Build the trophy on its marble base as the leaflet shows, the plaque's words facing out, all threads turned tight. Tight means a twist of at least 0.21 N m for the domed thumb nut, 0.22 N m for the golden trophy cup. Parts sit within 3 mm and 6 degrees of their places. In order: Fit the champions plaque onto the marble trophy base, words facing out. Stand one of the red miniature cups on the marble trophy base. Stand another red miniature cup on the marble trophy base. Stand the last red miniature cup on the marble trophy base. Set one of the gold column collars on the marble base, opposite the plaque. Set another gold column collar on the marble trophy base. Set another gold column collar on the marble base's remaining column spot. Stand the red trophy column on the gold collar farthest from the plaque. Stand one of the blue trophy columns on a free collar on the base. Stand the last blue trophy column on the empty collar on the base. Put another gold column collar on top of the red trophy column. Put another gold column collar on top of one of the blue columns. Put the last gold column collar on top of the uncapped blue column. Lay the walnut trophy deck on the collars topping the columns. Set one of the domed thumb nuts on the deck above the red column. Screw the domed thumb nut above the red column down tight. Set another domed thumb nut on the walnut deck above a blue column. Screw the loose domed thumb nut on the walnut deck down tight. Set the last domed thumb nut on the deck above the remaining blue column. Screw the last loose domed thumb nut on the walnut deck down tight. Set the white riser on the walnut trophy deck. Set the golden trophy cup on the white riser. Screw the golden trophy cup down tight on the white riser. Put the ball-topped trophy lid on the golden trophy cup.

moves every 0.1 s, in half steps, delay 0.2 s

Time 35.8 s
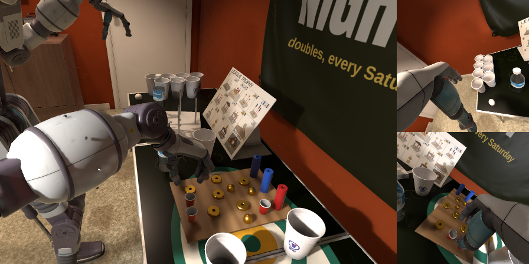C531 R495623391501600501594499533045t521525653i534591655m510591655e399558292 L392561594501600502431502427119t521514652i530370654m506370654e286572542

R500502500
hold
hold
R501516508
R504536514
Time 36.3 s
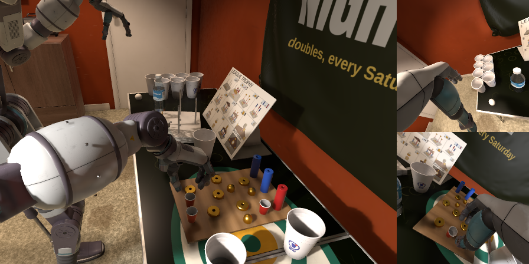C531 R496626390502600501594498533045t521525653i534591655m510591655e398558291 L392561595501600502431502428119t521514652i530370654m506370654e286572542

R504562514
R503574508
R501564504
R500540500
R500518500
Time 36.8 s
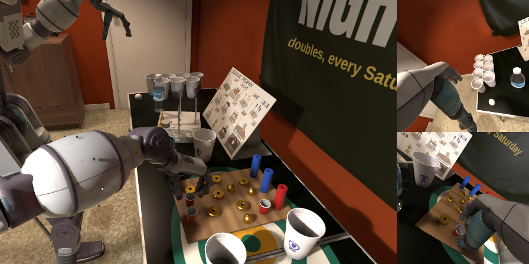C531 R496639392501600500594499533045t521525653i534591655m510591655e397565297 L392561595501600502431502427119t521514652i530370654m506370654e286572542

R498508500
hold
Rt501504500i500497500m500497500
Rt501507500i500494500m500494500
Rt500510500i500491500m500491500
Rt500511500i500489500m500489500
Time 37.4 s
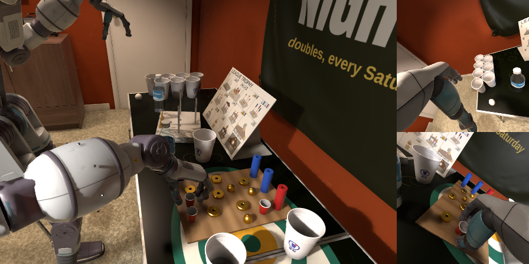C531 R496643392502600501594498533044t521526653i534591655m510590655e395567299 L392561595501600502431502427119t521514652i530370654m506370654e286572542

Rt500504500i500494500m500494500
Ri500494500m500494500
Rt500504499i499498499m499498499
Rt501509498i499496499m499497498
Rt501514496i499496498m499496497
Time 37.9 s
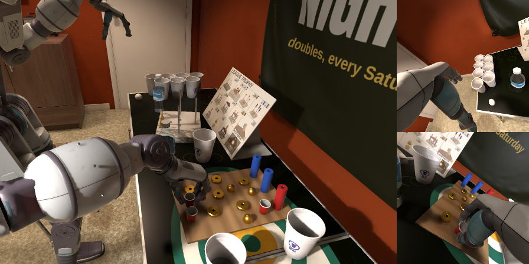C531 R496643392502600501594498533025t521534654i534580655m510580655e395567299 L392561595501600502431502427119t521514652i530370654m506370654e286572542

Rt501512497
Rt501513497i499493498m500494498
Rt500511497
hold
R500498500
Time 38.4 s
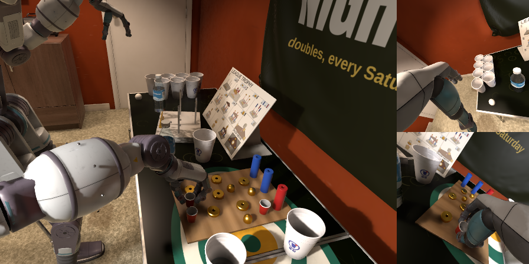C531 R496643392502600501594498533022t522537653i534580655m509579654e395567299 L392561594501600502431502427119t521514652i530370654m506370654e286572542

R501486504
R500470514
R497444537500498500500
R493426562500496500500
R490412586500496500500
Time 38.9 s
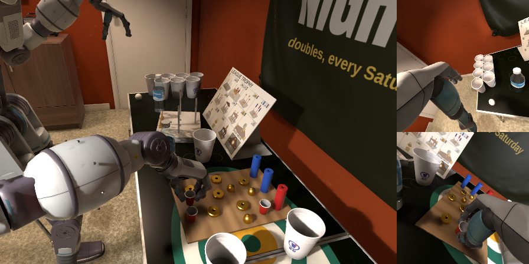C531 R496640394502600501594498533022t521536653i534580655m509579654e396567298 L392561594501600502431502427119t521514652i530370654m506370654e286572542

R488410603500496500500
R487408609500494500500
R487410609500494502500e563538572
R489410609500494502500e570536581
R489410609500494500500
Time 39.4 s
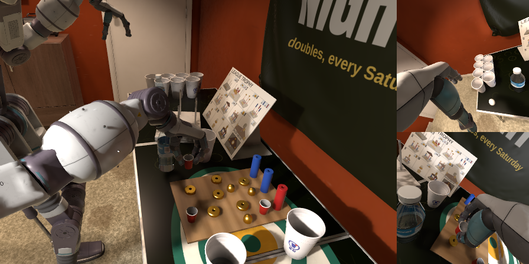C531 R494618416502600501593498537022t521536653i534580655m509579654e405574309 L392561595501600502431502427119t521514652i530370654m506370654e286572542

R489408609500494500500
R487410609
R487420611500496500500
R486434615500494500500
R487466621500494502500e553512620
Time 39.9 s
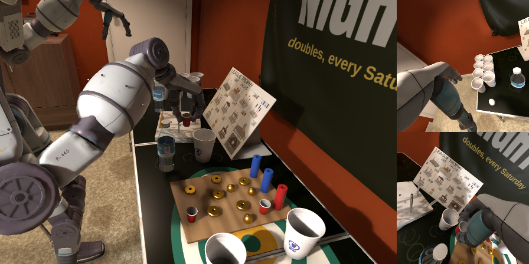C531 R490594444502600501591498541022t521536653i534580655m509579654e423583334 L392561594501600502431502427119t521514652i530370654m506370654e286572542

R486496627500494502500e537512616
R484522631500494500500e520514612
R485534635e507514610
R485540637502496498500e501510609
R483540638502494500500e499506605
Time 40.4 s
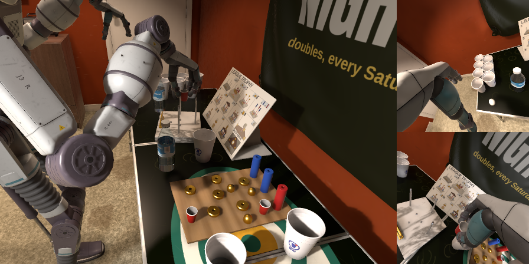C531 R486588476501600501589499545022t521536653i534580655m509579654e435587366 L392561594501600502431502427119t521514652i530370654m506370654e286572542

R483542636502494500500e496502604
R484544630502494498500e494498598
R487554611e487498579
R492568584502496500500
R495588547
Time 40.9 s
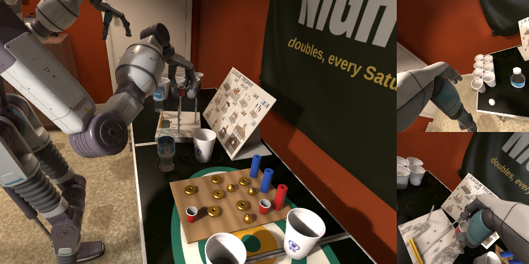C531 R482598512501600500587499549022t521536653i534580655m509579654e435588395 L392561595501600502431502427119t521514652i530370654m506370654e286572542

R497604519
R500608502
R502600498e477516479
R501582496t499512497e485512482
R501558496e490508485
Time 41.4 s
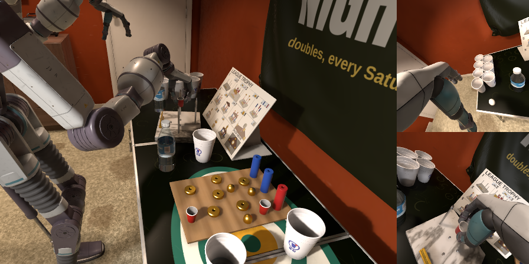C531 R481620525501600500586499551022t521536653i534580655m509579654e429590402 L392561594501600502431502427119t521514652i530370654m506370654e286572542

R501528496
hold
R500502498
hold
R500502500
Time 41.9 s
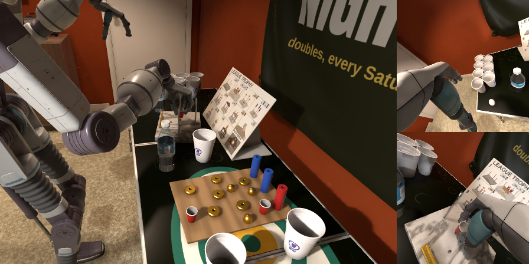C531 R481633524501600501586498551022t520536653i534579655m509579654e427591400 L392561595501600502431502427119t521514652i530370654m506370654e286572542

R498506500
R496512501
R496512503
R498508502
R502506500
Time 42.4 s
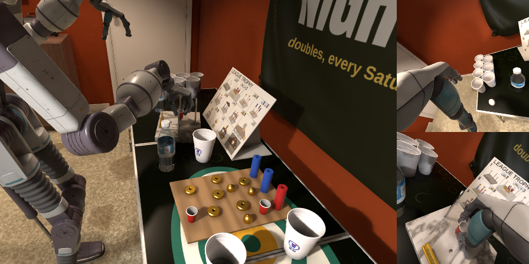C531 R480634525501600501586498551022t520536653i534579655m509579654e426592399 L392561595501600502431502427119t521514652i530370654m506370654e286572542

R504508499
R504508499
R502506500
R502506500
R500506500
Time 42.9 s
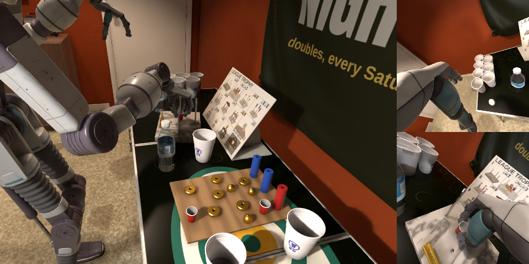C531 R481636525501600501586498551022t520536653i534579655m509579654e426592400 L392561594501600502431502427119t521514652i530370654m506370654e286572542

R500508500
R500508500
hold
hold
R500504500t501506499i500497499m500497499
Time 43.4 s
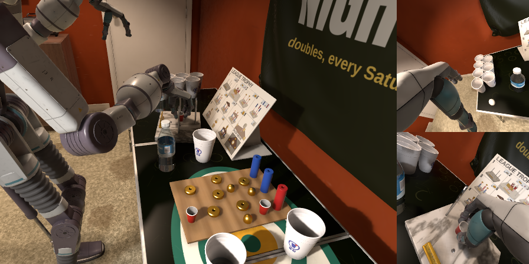C531 R481638525501600501586498551022t520536653i534579655m509579654e425592400 L392561594501600502431502427119t521514652i530370654m506370654e286572542

Rt500499500i500499500m500499500
Ri500501500m500501500
hold
Rt500499500i500502500m500502500
Rm500502500
Rt500495500i500505500m500505500
Rt501493500i500507500m500508500
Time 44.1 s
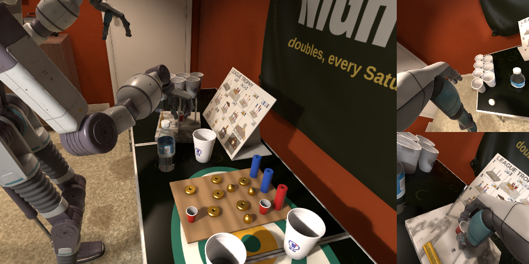C531 R481639525501600501586498551025t520534653i534581655m509580655e425592400 L392561595501600502431502427119t521514652i530370654m506370654e286572542

hold
Rm500504500
hold
hold
R500494500
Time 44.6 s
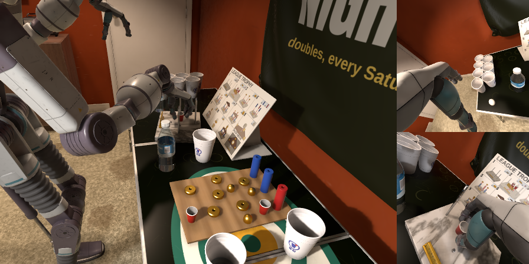C531 R481639525501600501586498551040t521527653i534588655m509589655e425592400 L392561595501600502431502427119t521514652i530370654m506370654e286572542

R500482500
R500456500
R500426500
R501398496e525486505
R501384492e533482505
R502390471t500497500i500503500m500502500e529484492
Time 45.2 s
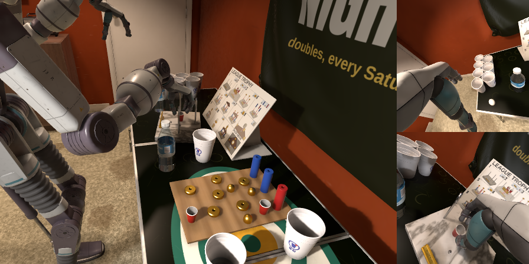C531 R481630525502600501586498551041t521527653i534588655m509589655e427591400 L392561595501600502431502427119t521514652i530370654m506370654e286572542

R506414443e521492465
R511442408m500502500e515500431
R513468381e506506402
R515480367498502500500e500504387
R517482362e497498381
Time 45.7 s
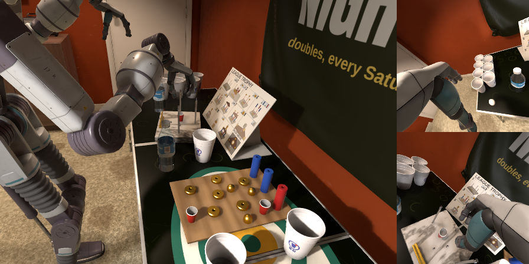C531 R482605514502600502586498551045t521525653i534591655m509591655e433589393 L392561595501600502431502428119t521514652i530370654m506370654e286572542

R517482362498502502500e493492378
R517484362498502502500e491486376
R517484364e488478374
R517486362e484472373
R517492364e476468372
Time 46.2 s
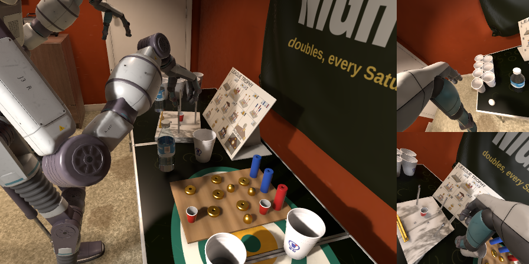C531 R486600479502600501587497550046t521525653i534591655m509591655e432588362 L392561595501600502431502428119t521514652i530370654m506370654e286572542

R517502366500502500500e468462371
R516516368e460454372
R516530369498502502500
R516538370498502502500
R516544370
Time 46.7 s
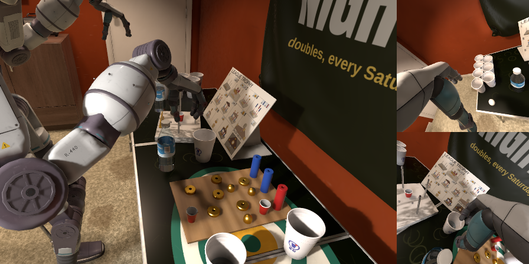C531 R491599443502600502587497549046t521525653i534591655m509591655e424579328 L392561594501600502431502428119t521514652i530370654m506370654e286572542

R514544371500502500500
R514544371
R516544370e456410403
R516542370500502500500e463406412
R515546377e468412428
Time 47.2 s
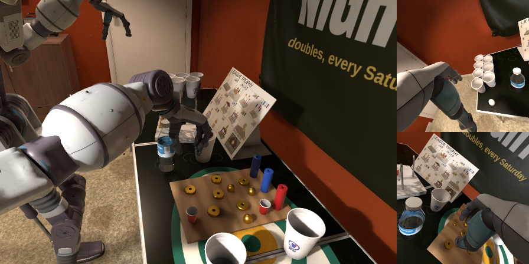C531 R495610409501600501588498548046t521525653i534591655m509591655e411561298 L392561594501600502431502428119t521514652i530370654m506370654e286572542

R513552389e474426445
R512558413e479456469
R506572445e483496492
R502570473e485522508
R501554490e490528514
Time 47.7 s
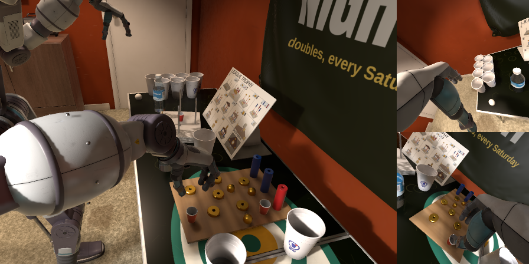C531 R499622380501600501588498547046t521525653i534591655m509591655e403541281 L392561594501600502431502428119t521514652i530370654m506370654e286572542

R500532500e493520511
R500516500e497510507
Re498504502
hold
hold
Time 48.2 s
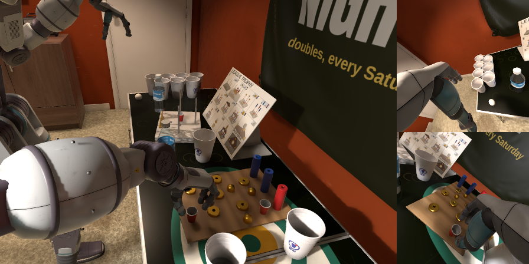C531 R499634376501600501588498547046t521525653i534591655m509591655e401545283 L392561595501600502431502428119t521514652i530370654m506370654e286572542

R498500512
R491510521
R488526528
R491538525
R494538517
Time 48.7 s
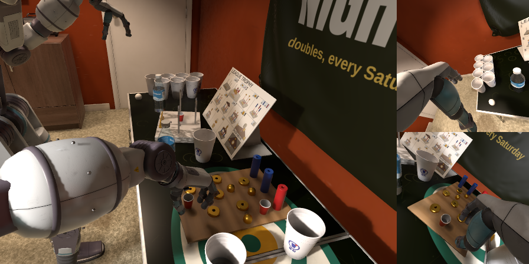C531 R498635378501600501588498547046t521525653i534591655m509591655e400548284 L392561594501600502431502427119t521514652i530370654m506370654e286572542

R501530504
R500516500
hold
hold
Rt501502500i500498500m500498500
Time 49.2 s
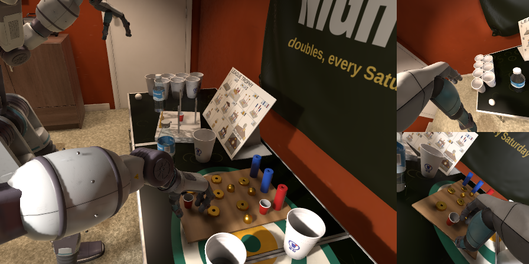C531 R497643382501600501588498547046t521525653i534591655m509591655e398555289 L392561594501600502431502427119t521514652i530370654m506370654e286572542

Rt501506500i500494500m500494500
Rt500509500i500491500m500491500
Rt500511500i500489500m500489500
Rt500510500i500494500m500495500
Rt500503500i500494500m500494500
Rt500502500
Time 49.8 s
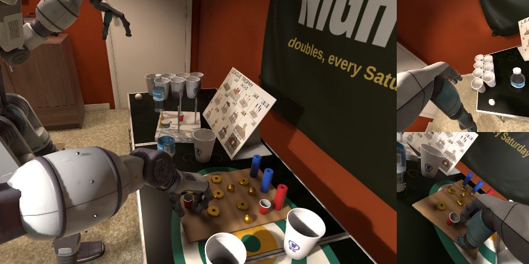C531 R497643382501600501588498547029t521533653i534583655m509583655e398555289 L392561595501600502431502427119t521514652i530370654m506370654e286572542

Rt500499500i500498500m500498500
Rt500505499i499497499m500498499
Rt500502500i500499500m500499500
Rt500502500i500498500m500498500
Rt500504499i500497499m500496499
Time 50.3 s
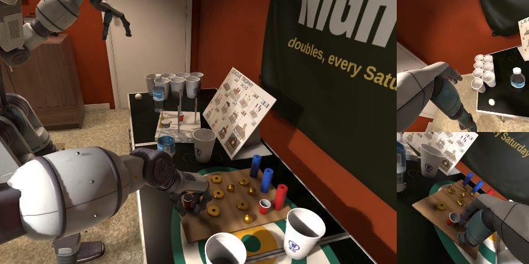C531 R497643382501600501588498547019t522538653i534577655m509577655e398555289 L392561595501600502431502427119t521514652i530370654m506370654e286572542

Rt500499500i499500500m500499500
Rt500500501i500501500m500501500
Rt500498501
hold
hold
hold
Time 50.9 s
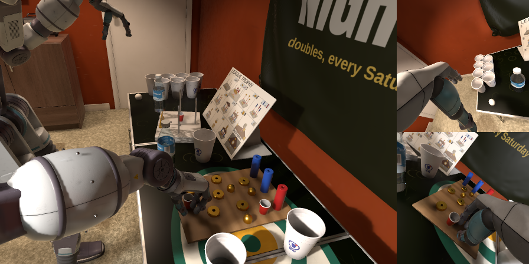C531 R497643382501600501588498547016t522540653i534576654m509576654e398555289 L392561595501600502431502427119t521514652i530370654m506370654e286572542

hold
hold
Rt500499500i500501500m500501500
Rt500496500i500505500m500505500
Rt500492500i500508500m500508500
Rt500490500i500511500m500511500
Rt500489500i500511500m500511500
Rt500492500
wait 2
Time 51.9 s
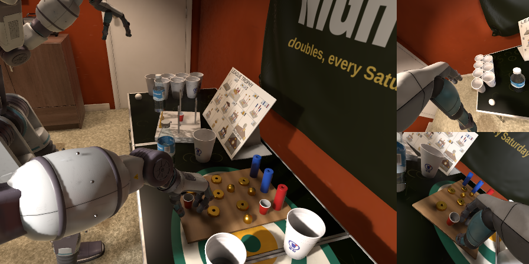C531 R497643382501600501588498547037t521530653i534587654m509587654e398555289 L392561595501600502431502427119t521514652i530370654m506370654e286572542

hold
hold
R500498500
R500482500
R500462500
R502432500
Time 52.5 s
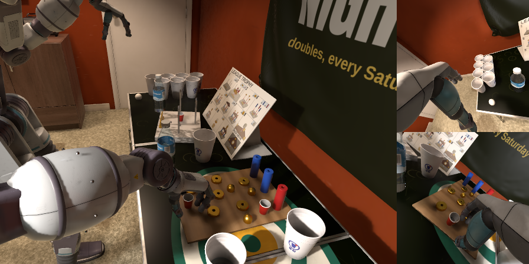C531 R497643382501600501588498547045t521525653i534591654m509591654e398555289 L392561595501600502431502427119t521514652i530370654m506370654e286572542

R500410500
R500416500
R500440500
R500470500
hold
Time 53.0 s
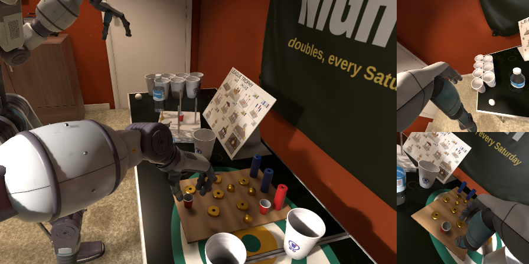C531 R497624382502600501588498547045t521525653i534591654m509591654e401545283 L392561595501600502431502427119t521514652i530370654m506370654e286572542

hold
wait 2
R502510498
R503520493
R503538492500498500500
R505552491500496498500e499514508
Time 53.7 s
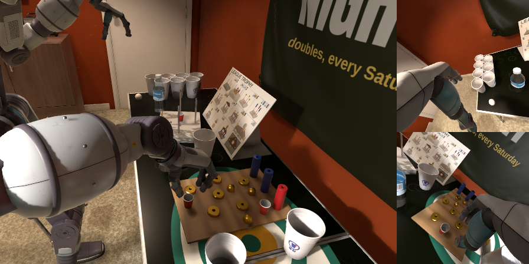C531 R497623381501600501588498547045t521525653i534591654m509591654e402543282 L392561595501600502431502427119t521514652i530370654m506370654e286572542

R503552493
R503540495500498500500
R502522500
R500508500
hold
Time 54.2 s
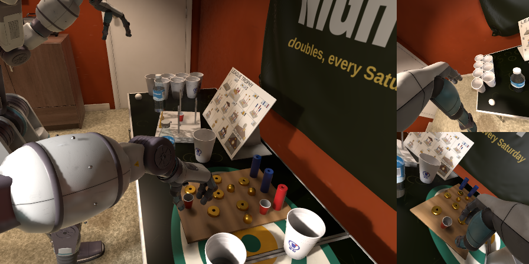C531 R498634380501600501587498549045t521525653i534591654m509591654e401547284 L392561594501600502431502427119t521514652i530370654m506370654e286572542

hold
R499492508500498500500
R497486521500494500500
R493486537500492500500
R491492548500490500500
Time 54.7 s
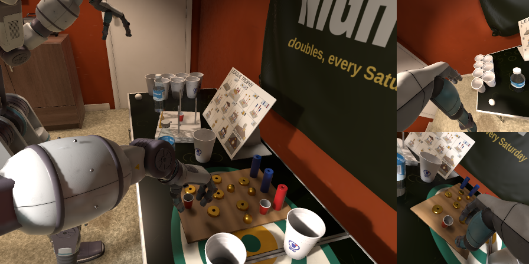C531 R498634380501600501587498550045t521525653i534591654m509591654e401547284 L392561594501600502431502428119t521514652i530370654m506370654e286572542

R491504540500490500500
R495514523
R497514510
hold
hold
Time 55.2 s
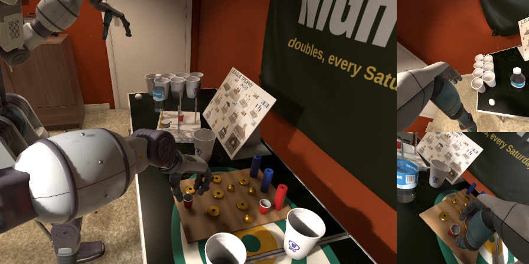C531 R496634389501600501583498556045t521525653i534591654m509591654e404551288 L392561595501600502431502427119t521514652i530370654m506370654e286572542

hold
R497518505
R493536511
R493544509
R497538505
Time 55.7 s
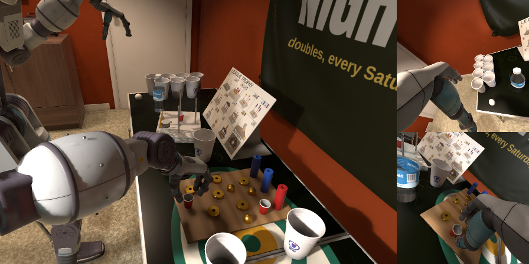C531 R496637390501600501583498556045t521525653i534591654m509591654e403553289 L392561595501600502431502427119t521514652i530370654m506370654e286572542

R498524502
hold
hold
Rt500504500i500499500m500498500
Rt500507500i500495500m500495500
Rt500510500i500492500m500492500
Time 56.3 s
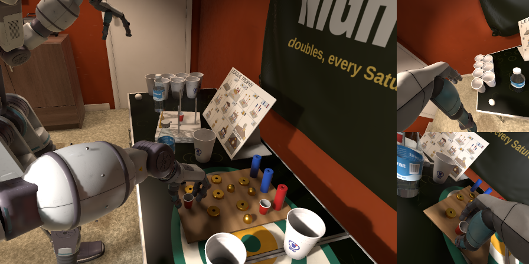C531 R495643391501600501583498556045t521525653i534591654m509591654e402557292 L392561594501600502431502427119t521514652i530370654m506370654e286572542

Rt500511500i500489500m500490500
Rt500504500i500490500m500490500
Rt500503500i500495500m500495500
Ri499500500m500500499
Rt501508498i499500499m500500499
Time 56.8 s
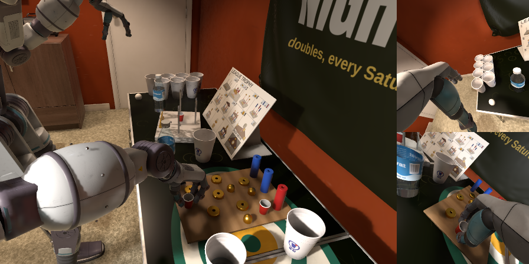C531 R495643391501600501583498556024t521536654i534581655m509581655e402557292 L392561595501600502431502427119t521514652i530370654m506370654e286572542

Rt501512497i499497499m500497499
Rt501512496i500495498m500495498
Rt501511497i500493498m500494498
hold
hold
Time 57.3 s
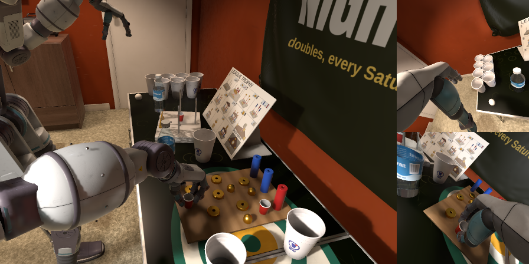C531 R495643391501600501583498556022t521538653i534581655m509581655e402557292 L392561594501600502431502427119t521514652i530370654m506370654e286572542

R500484500
R500466502
R506442515
R509430535
R517424566
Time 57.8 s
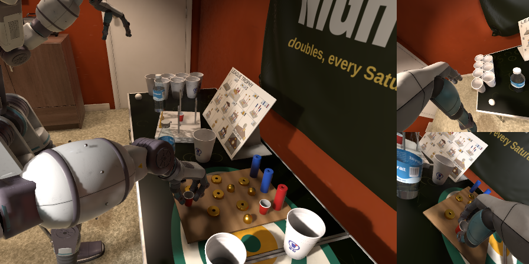C531 R495640391502600501583498556021t521538653i534580654m509580654e402556291 L392561594501600502431502427119t521514652i530370654m506370654e286572542

R521432592500502500500
R526438609500504500500
R528442615
R531442619500502500500
R529444619500502500500
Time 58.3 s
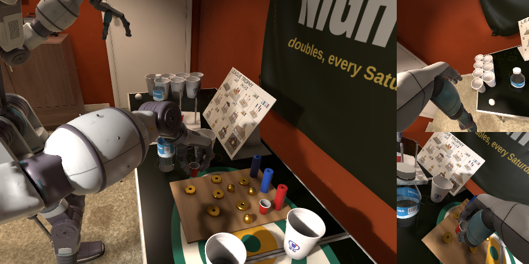C531 R499622409502600501584498554021t521538653i534580654m509580654e411564300 L392561594501600502431502427119t521514652i530370654m506370654e286572542

R529446617500504500500
R527446617
R519452617500502500500
R505458619500502498500e552524610
R482474618500504498500e535524606
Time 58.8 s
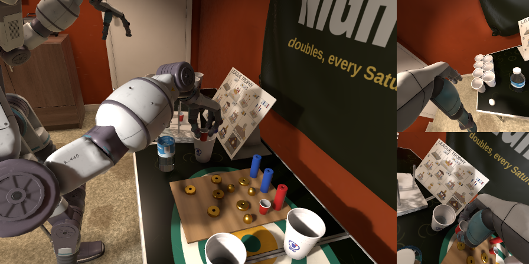C531 R507608440501600501585499552021t521538653i534580654m509580654e428577329 L392561594501600502431502427119t521514652i530370654m506370654e286572542

R462486618
R446496619500502500500
R440498620502504500500
R438500620
R440502618500502500500e495518606
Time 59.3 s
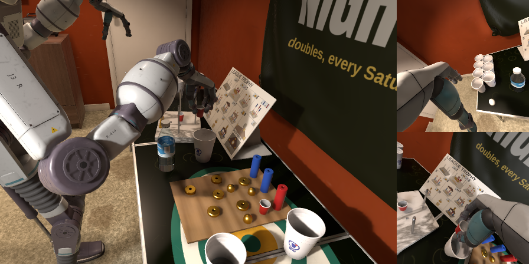C531 R501602471501600501587499550021t521538653i534580654m509580654e436584357 L392561594501600502431502427119t521514652i530370654m506370654e286572542

R442502615500502500500e494512604
R445510611500504500500e487510597
R452528590
R467548565
R482576533
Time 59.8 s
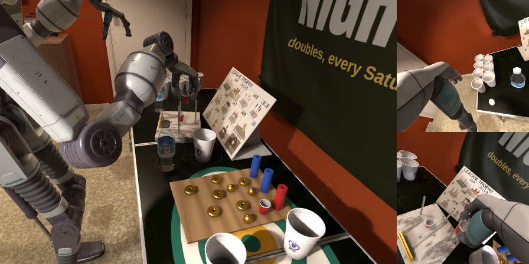C531 R486603502501600501588499547021t521538653i534580654m509580654e433589385 L392561595501600502431502427119t521514652i530370654m506370654e286572542

R493592511
R500600500e475514479
R502594498e481510480
R500574498t502510498i498494499
R500550498
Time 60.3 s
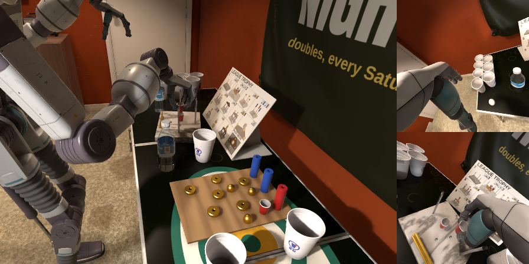C531 R481622511501600500588499547021t521538653i534580654m509580654e426593390 L392561594501600502431502428119t521514652i530370654m506370654e286572542

R502522498
hold
hold
hold
hold
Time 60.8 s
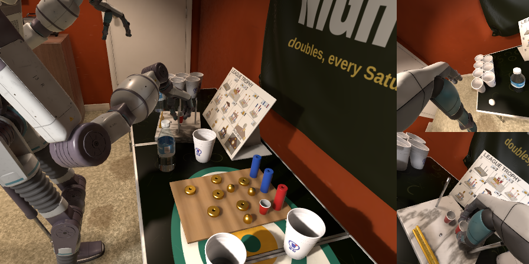C531 R481633511501600501588498547021t522538653i534580655m509580654e424594388 L392561595501600502431502427119t521514652i530370654m506370654e286572542

R498506500
R498512498
R498512498
R500508498
R502506500
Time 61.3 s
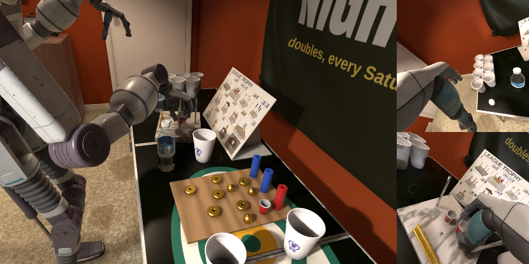C531 R480635511501600501588498547021t522538653i534580655m509580654e423594388 L392561595501600502431502427119t521514652i530370654m506370654e286572542

R502508500
R504506499
R502506500
R502506500
R500506500
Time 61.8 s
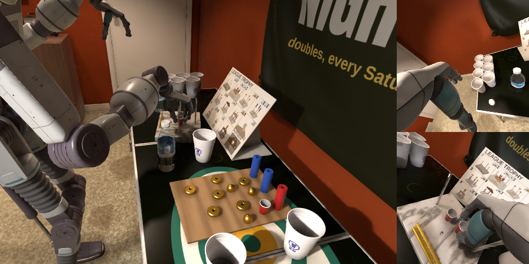C531 R481636511501600501588498547021t522538653i534580655m509580654e423594388 L392561595501600502431502427119t521514652i530370654m506370654e286572542

R500508500
R500508500
R500506500
hold
hold
